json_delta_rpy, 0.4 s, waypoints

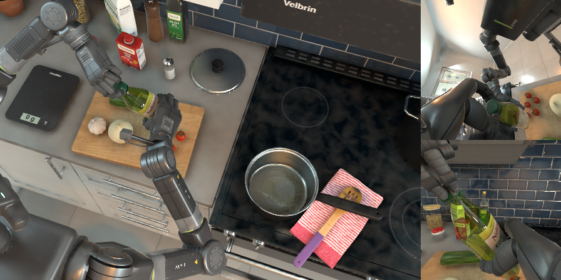R 495 -129 155, 45 56 -70, 89 -24 38, 58, tips 15 10 124, 20 83 125, 4 85 125, -13 87 122, -28 86 109. L 463 -58 287, 18 -53 -83, 84 52 -16, 26, tips 14 -25 124, 24 -66 125, 6 -67 126, -9 -40 58, -21 -40 52. Camera -83 -481 1290, 43 13 -90, 32 -95 1

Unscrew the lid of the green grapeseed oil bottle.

{"right": {"position": {"x": -0.3, "y": 0.0, "z": 1.1}, "rotation": {"roll": -0.2, "pitch": 0.0, "yaw": -0.1}, "grip": 0.45, "thumb": {"thumb_x": 1.5, "thumb_y": 37.7, "thumb_z": -9.0}, "index": {"index_x": -0.1, "index_y": -18.4, "index_z": -2.1}, "middle": {"middle_x": 0.1, "middle_y": -10.5, "middle_z": -1.3}, "ring": {"ring_x": 0.5, "ring_y": -4.8, "ring_z": 0.2}, "little": {"little_x": 0.6, "little_y": -1.5, "little_z": 0.3}}, "left": {"position": {"x": 0.2, "y": 0.5, "z": 0.1}, "rotation": {"roll": -1.5, "pitch": 18.3, "yaw": 27.9}, "grip": 0.11, "thumb": {"thumb_x": 5.2, "thumb_y": -24.9, "thumb_z": -8.0}, "index": {"index_x": -1.8, "index_y": 10.2, "index_z": -3.1}, "middle": {"middle_x": -0.7, "middle_y": 13.4, "middle_z": -5.3}, "ring": {"ring_x": -1.0, "ring_y": -0.9, "ring_z": -0.9}, "little": {"little_x": 0.2, "little_y": -0.5, "little_z": -0.6}}}
